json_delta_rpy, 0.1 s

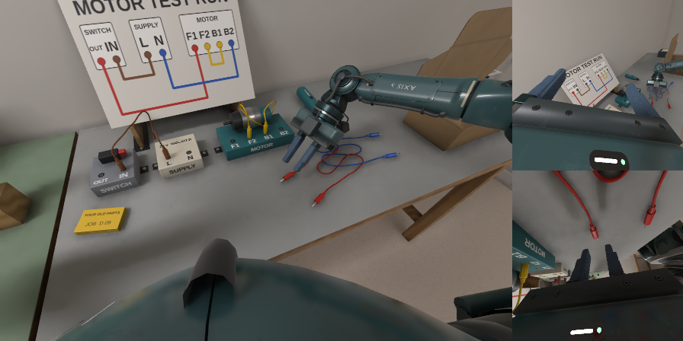R 460 -157 55, -31 56 -77, -87 -49 -1, 28. L 354 256 460, 87 -49 -7, -47 -77 -43, 110. Base. Head -9 49. Camera 107 -12 447, 65 -10 -75, -15 -99 0

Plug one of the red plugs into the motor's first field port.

{"right": {"position": {"x": -0.5, "y": -0.2, "z": -9.4}, "grip": 0.25}}
